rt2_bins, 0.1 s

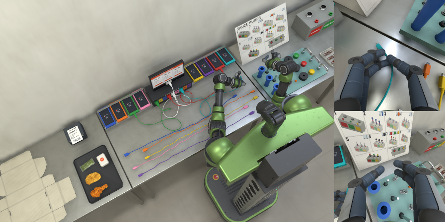R 525 -473 999, 68 -51 -52, -43 -86 27, 20, tips 0 -19 145, 12 17 146, -12 18 146. L 558 -303 787, 21 -68 -70, -92 -37 8, 0, tips 0 2 142, 12 -17 146, -12 -5 143. Base. Camera -233 523 2608, 42 -13 -90, -47 -88 -10

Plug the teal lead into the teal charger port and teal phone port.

0 128 128 128 128 128 128 216 128 128 128 128 128 128 128 128 128 127 128 128 140 121 127 255 128 128 128 128 128 128 128 128 128 128 128 128
